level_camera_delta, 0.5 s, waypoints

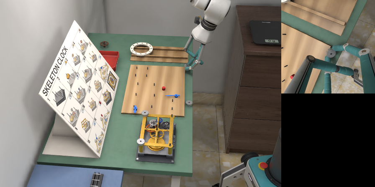R 170 919 1266, -34 94 9, 91 35 -24, 47, tips 0 53 154, 15 10 200, -16 8 200. Base. Camera 946, -1 65 76, 100 2 0

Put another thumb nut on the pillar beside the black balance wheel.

R469451493488500448485t500500500i490498497m509498497 B500500500
